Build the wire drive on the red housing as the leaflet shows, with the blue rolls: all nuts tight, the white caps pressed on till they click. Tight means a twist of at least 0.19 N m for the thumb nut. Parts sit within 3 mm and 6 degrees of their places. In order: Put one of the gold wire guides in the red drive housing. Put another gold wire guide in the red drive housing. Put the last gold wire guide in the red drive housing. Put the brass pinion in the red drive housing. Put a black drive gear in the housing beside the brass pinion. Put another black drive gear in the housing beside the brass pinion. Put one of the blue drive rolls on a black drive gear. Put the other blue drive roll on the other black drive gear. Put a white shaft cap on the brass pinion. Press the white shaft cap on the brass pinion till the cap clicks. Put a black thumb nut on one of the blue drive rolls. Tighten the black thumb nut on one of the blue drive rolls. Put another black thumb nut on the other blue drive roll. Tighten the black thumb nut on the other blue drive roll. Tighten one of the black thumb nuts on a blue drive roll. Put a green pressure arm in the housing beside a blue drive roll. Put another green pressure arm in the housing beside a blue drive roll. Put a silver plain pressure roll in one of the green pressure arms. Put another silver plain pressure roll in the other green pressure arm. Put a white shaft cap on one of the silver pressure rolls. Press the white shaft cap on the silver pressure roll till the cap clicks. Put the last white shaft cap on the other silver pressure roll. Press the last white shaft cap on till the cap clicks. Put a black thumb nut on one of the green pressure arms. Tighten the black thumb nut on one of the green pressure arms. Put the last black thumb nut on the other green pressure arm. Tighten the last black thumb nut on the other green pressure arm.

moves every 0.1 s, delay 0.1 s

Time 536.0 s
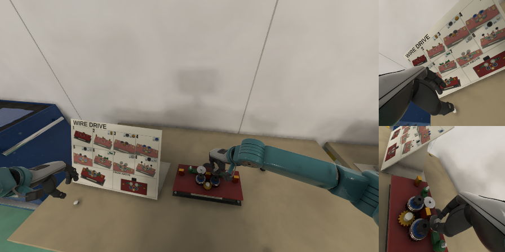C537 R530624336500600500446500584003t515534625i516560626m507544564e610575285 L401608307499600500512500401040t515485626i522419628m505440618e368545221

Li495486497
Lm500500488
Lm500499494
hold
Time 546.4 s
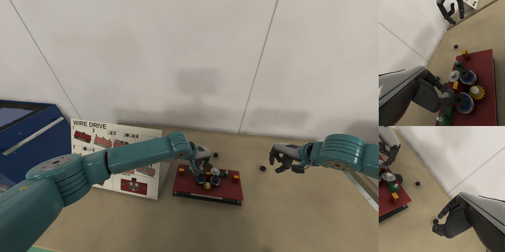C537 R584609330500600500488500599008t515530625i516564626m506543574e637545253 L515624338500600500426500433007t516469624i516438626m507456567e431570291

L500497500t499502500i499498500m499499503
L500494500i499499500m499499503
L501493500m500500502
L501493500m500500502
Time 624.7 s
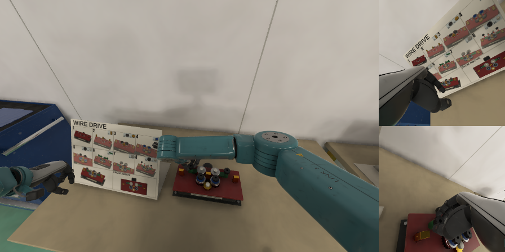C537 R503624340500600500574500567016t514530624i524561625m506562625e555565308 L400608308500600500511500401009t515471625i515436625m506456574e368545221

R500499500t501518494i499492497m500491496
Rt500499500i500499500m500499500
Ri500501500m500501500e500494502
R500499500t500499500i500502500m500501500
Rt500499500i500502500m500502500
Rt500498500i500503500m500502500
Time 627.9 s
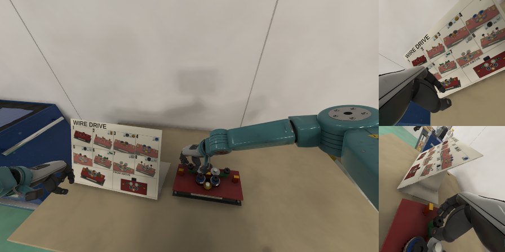C537 R503623340500600500421500561033t515523624i524571625m507571625e588547307 L400608308500600500511500401009t515471625i515436625m506456574e368545221

Rt500504500i500495500m500496500
Rt500499500i500495500m500496500
R500500500500503500500i500495500m500496500
R500501500500519499500i500495500m500496500
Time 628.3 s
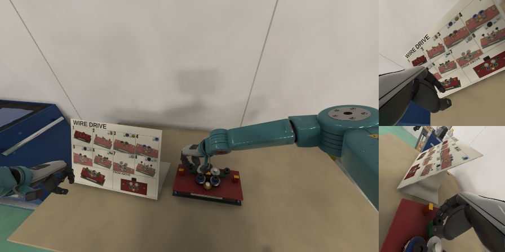C537 R503623340500600500421500561023t515527624i524564625m507566625e587547308 L400608308500600500511500401009t515471625i515436625m506456574e368545221

R500501500499537499500i499500500m500496500
R501500500500547500500i499501500m500498500
R501500500501545500500t501514497i498493498m499495498e478516504
R501500500501529500500t503527491i498485495m499489494
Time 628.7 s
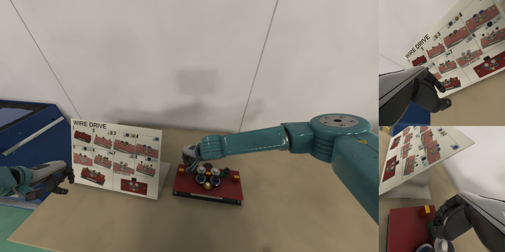C537 R503623340500600499454501589023t515525624i524563626m507563625e584553308 L401608308500600500511500401009t515471625i515436625m506456574e368545221

R500500500t504536485i497480492m499484492
hold
R500499500500500500500i496481492m499484492
Rm499484493
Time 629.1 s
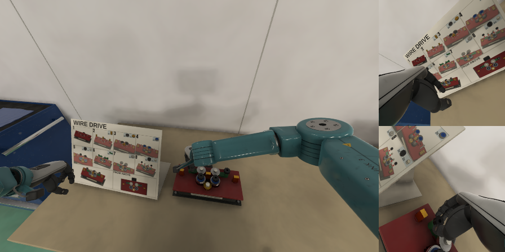C537 R503624340500600500478500598017t515529624i524561625m506561624e580556309 L400608308500600500511500401009t515471625i515436625m506456574e368545221

Ri497480492
R501500501500512500500t505534485
R501500501500534500500e472508504
R500500500500539499500
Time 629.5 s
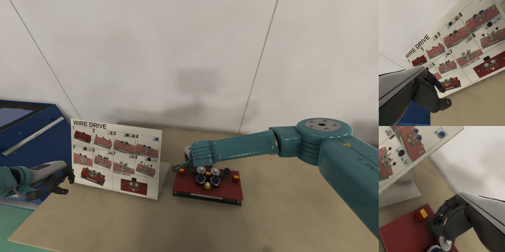C537 R503624340499600500484500599016t514529624i525560625m506561624e579556309 L400608308500600500511500401009t515471625i515436625m506456574e368545221

R500500500500523499500
hold
hold
hold
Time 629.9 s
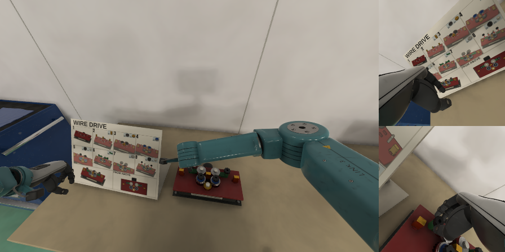C537 R504623340500600500520500598016t513529624i526559625m506561625e570559310 L401608308500600500511500401009t515471625i515436625m506456574e368545221

R500500500500522500500t508535485
R500500500500541500500e465511499
R500500500500533500500
R500500500500513500500
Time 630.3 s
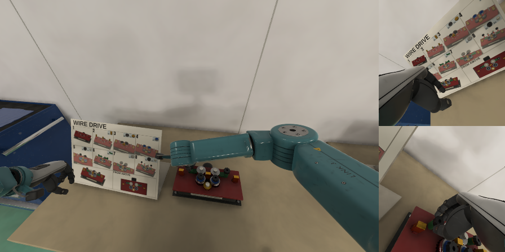C537 R503623340500600500547500588016t513529624i526559625m506561625e563561309 L400608308500600500511500401009t515471625i515436625m506456574e368545221

hold
Rt509535484
hold
R500500500500507500500
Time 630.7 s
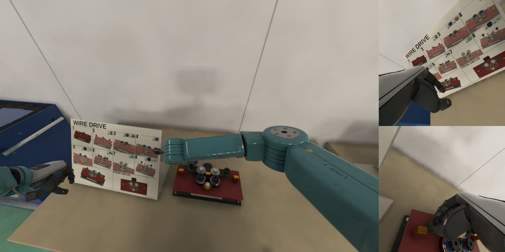C537 R503623340499600500557500582016t513529624i526559625m506561625e560562309 L400608308500600500511500401009t515471625i515436625m506456574e368545221

R500500500500520500500
R500500500500522500500
R499500500500513499500
Rt510535484i494481491
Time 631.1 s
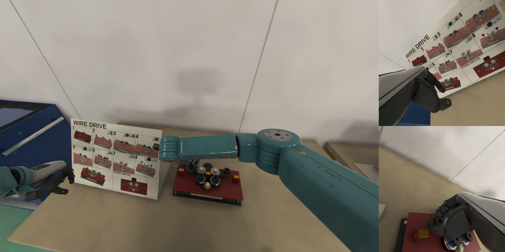C537 R504623340499600500572500569016t513529624i526559625m506561625e556564308 L401608308500600500511500401009t515471625i515436625m506456574e368545221

R500500500500500500500
hold
hold
R500499500t507527490i497484494m500488494
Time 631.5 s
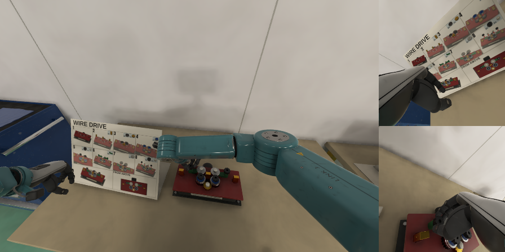C537 R504623340500600500574500567016t514529624i524560625m506561625e555564308 L401608308500600500511500401009t515471625i515436625m506456574e368545221

Rt502510498i499495499m500496499
Rt500499500i500501500m500501500
Rt500499500
Rt500499499i500502499m500502499
R500500500500497500500t501498500i500502500m500502500
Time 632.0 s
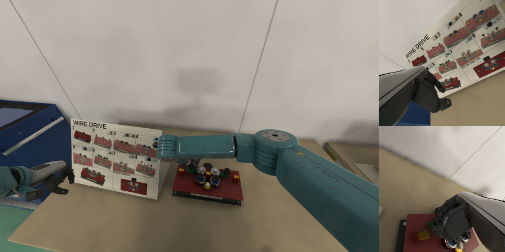C537 R504623340500600500574500567021t514527624i524562626m506563625e555564308 L400608308500600500511500401009t515471625i515436625m506456574e368545221

R500501500500481500500t501496500i500506500m500505500
R500500501500463500500t501494500i499509500m500508500e530488505
R500500500500454500500t501496500i500507500
R501500500500452501500t500499500m500504500e541484502
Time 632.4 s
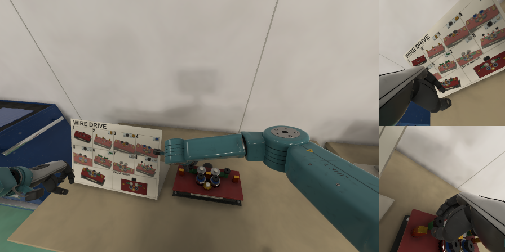C537 R503623340500600500547500588032t515522624i524570625m506569625e561562309 L401608308500600500511500401009t515471625i515436625m506456574e368545221

R500500499500452501500m500501500
R500499500500452501500
R500500500500451500500e537485494
R501500500500451500500
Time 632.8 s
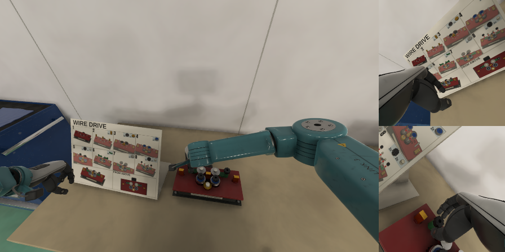C537 R503623340500600500479500598034t515522624i524572625m506572625e577556309 L401608308500600500511500401009t515471625i515436625m506456574e368545221

R500500500499452500500
R500500500499455501500e514480498
R500498502500471502500
hold
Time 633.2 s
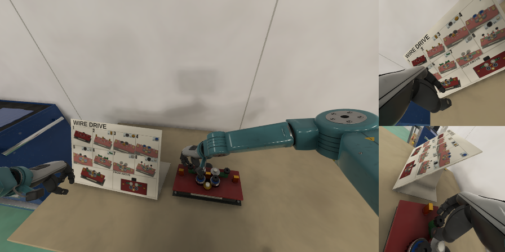C537 R504624340501600500424500565034t515522624i524572625m506572625e587549307 L400608308500600500511500401009t515471625i515436625m506456574e368545221

hold
hold
Rt500504500i500495500m500496500
hold
Ri499495500m500496500
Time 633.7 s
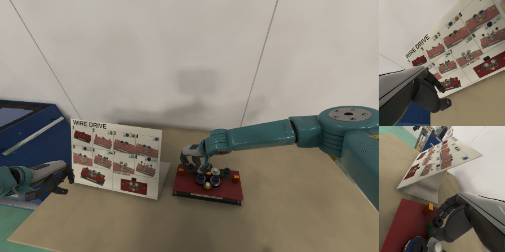C537 R504623340500600500421500562033t515523624i524571625m506571625e588547307 L401608308500600500511500401009t515471625i515436625m506456574e368545221

Rt500503500i499495500m500496500
Rt500503500i500495500m500496500
R499501500500503500500i500495500m500496500
R500501499499519499500t500498500i500499499m500496500
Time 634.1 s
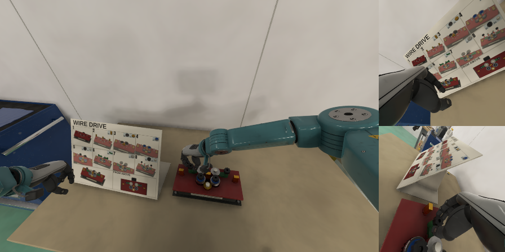C537 R504623340500600500422500562023t515527624i524564626m506566625e588547307 L400608308500600500511500401009t515471625i515436625m506456574e368545221

R500501499499536499500m500496500
R500500500500546500500t501500500i500498500m500501500e483518503
R500500501501546500500t501515496i499491498m500494497
R501500500501530500500t503528491i498485496m500488494
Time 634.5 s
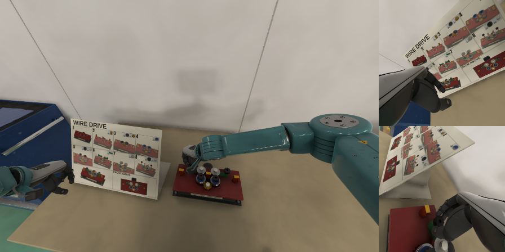C537 R503623340500600499454501589023t515525624i524563625m506564626e584553308 L401608308500600500511500401009t515471625i515436625m506456574e368545221

R501500500501512499500t504536485i497482493m499483492
Rt505534486
Rt506534485i496482492m499483492
hold
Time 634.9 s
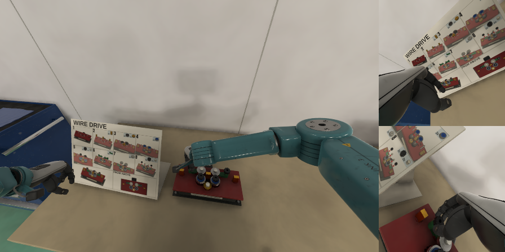C537 R503623340500600500479500598016t514530624i525561625m506562624e580556309 L401608308500600500511500401009t515471625i515436625m506456574e368545221

R501500501500513500500
R501500501500535500500e472507504
R501500501500538500500
R501500500500522499500
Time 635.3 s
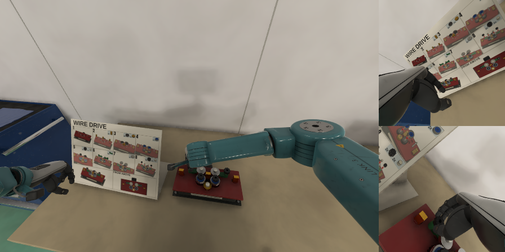C537 R503623340499600500501500600016t512530624i524560625m507562625e575557309 L400608308500600500511500401009t515471625i515436625m506456574e368545221

Rt511534485i497483494
R502500500
hold
R501500500500504500500
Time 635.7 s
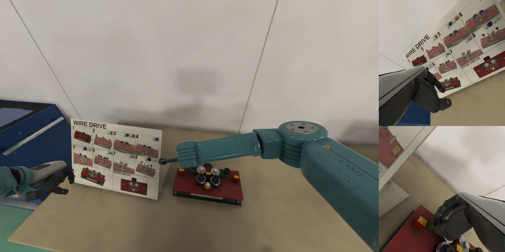C537 R503623340500600500520500598016t510530623i526559625m507563625e570559310 L401608308500600500511500401009t515471625i515436625m506456574e368545221

R501500501500523500500t513534485i495484493m498482492
R501500501500540500500e467511499
R501500500500532499500
Rt515535484m498481491
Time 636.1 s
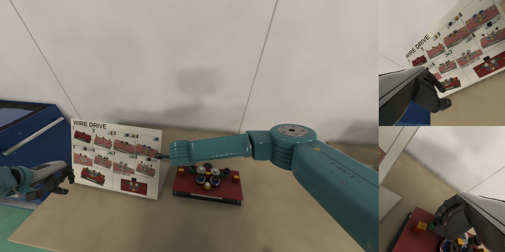C537 R503623340499600500547500588015t510530623i526558625m507563625e563561309 L400608308500600500511500401009t515471625i515436625m506456574e368545221

R502500499500503500500
hold
Rt517535484i495484493
Rt510519495i497492497m499490496
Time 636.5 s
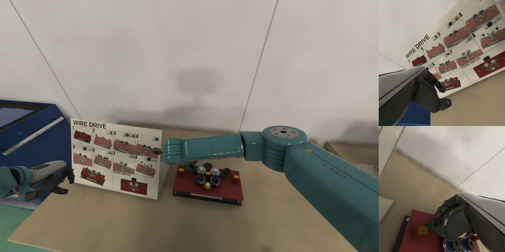C537 R503623340500600500557500582015t509530623i526558625m507563625e560562309 L401608308500600500511500401009t515471625i515436625m506456574e368545221

Rt499500500i500500501m500499500
R501499500t500499500i500501500m500501500
Rt500499500i500502500m500502500
R501500499t501499499i500502499
Rt501498500i500502500m500503500
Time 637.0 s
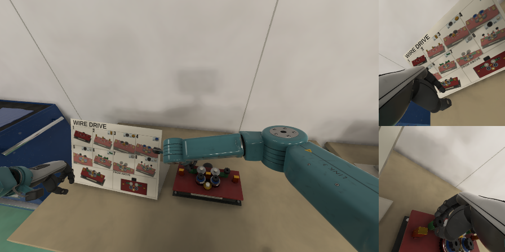C537 R503623340500600500558500582020t508528624i526560625m507565626e560562309 L401608308500600500511500401009t515471625i515436625m506456574e368545221

R500501500499488500500t504493500i500511500m500507500
R500501500499468500500t505494501i499512500m499505500
R500500500500452500500t505496501i497510500e540485501
R500500500500446501500t503500501i498503500
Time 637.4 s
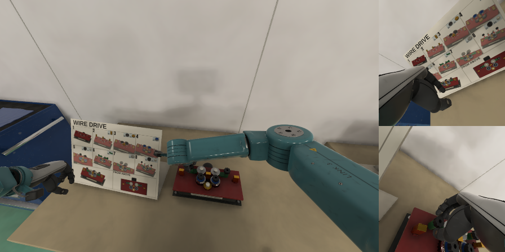C537 R504623340500600499540500592032t511522624i526569625m507571625e565561309 L401608308500600500511500401009t515471625i515436625m506456574e368545221

R500500500500446501500t502501500i499499500e544483496
R500500499500446501500
R500499499500446501500
R500500499499446501500e521477496
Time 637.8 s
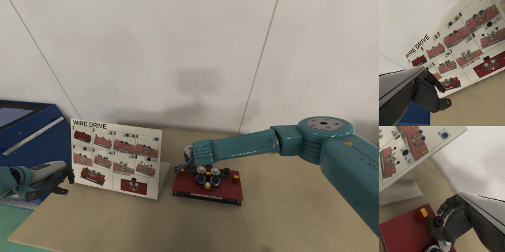C537 R504624340501600500466501594034t514522624i524572625m506571625e582554308 L401608308500600500511500401009t515471625i515436625m506456574e368545221

R500499501500457501500e507472500
R499497502501477502500
hold
R500500500
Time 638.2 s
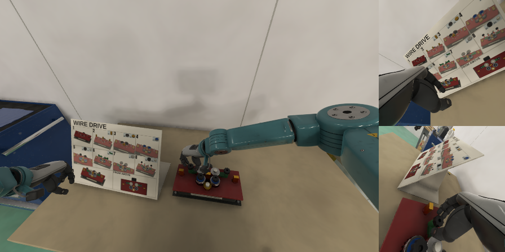C537 R504624340500600500420500559034t515522624i524571625m506571625e587546308 L400608308500600500511500401009t515471625i515436625m506456574e368545221

hold
Rt501501500i499498500m500497500
Rt501504500i499495500m500495500
Rm500495500
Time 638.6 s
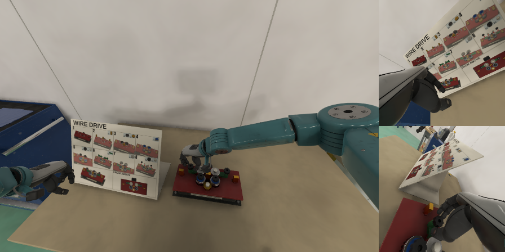C537 R503624340500600500419500559033t515523624i524571625m506571625e587546308 L400608308500600500511500401009t515471625i515436625m506456574e368545221

Rt500504500i500495500m500494500
Rt500503500i500496500m500495500
Rt500503500i500496500m500494500
Rt500499500i500495500m500494500
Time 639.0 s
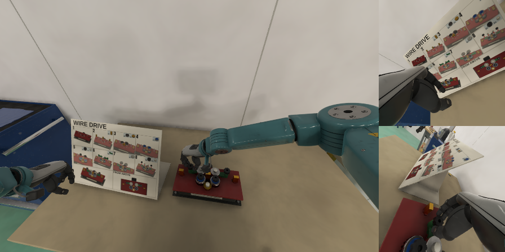C537 R503624340500600500419500559023t515527624i524565625m506564626e587546308 L400608308500600500511500401009t515471625i515436625m506456574e368545221

Ri500499500m500499499
Rt501512497i499495498m500494497
Rt502527491i498489496m499488494
R500500500500501500500t504537484i498483493m499483491
R500500500500507499500t503533487i498485494m499484492
R499500500500515499500t502525491i498487496m499487494
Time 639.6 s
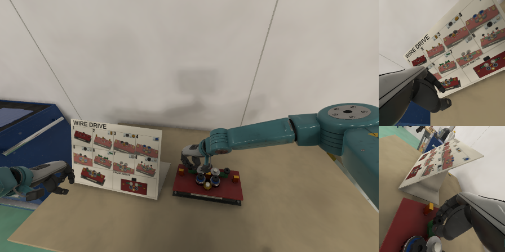C537 R503624340500600500420500559017t516529624i524562625m506561625e587546308 L400608308500600500511500401009t515471625i515436625m506456574e368545221

R499500499500520500500i497489496
R499500499500521500500
R499500500500520500500t506527490i498489496m499486494e493506502
R500500500500520500500t509530488i498487495m499483492
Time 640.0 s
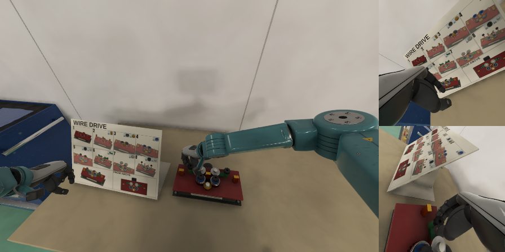C537 R503624340500600500437500577017t511529624i524561625m506562625e586550308 L400608308500600500511500401009t515471625i515436625m506456574e368545221

R500500500500521500500t511533486i498486495m499481491
R500500500500520500500t513534485i497486495m499480490
R500500500500513500500
R500499500500506500500t516534485
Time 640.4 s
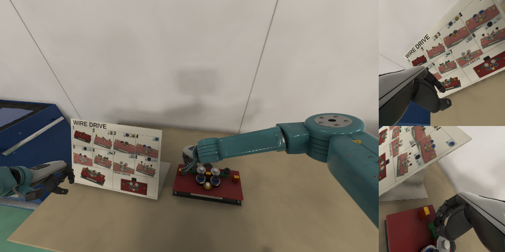C537 R503623340500600500461500592015t507530623i525559624m506562626e583553308 L401608308500600500511500401009t515471625i515436625m506456574e368545221

hold
Rt517534485i496485493
hold
Rt518534485
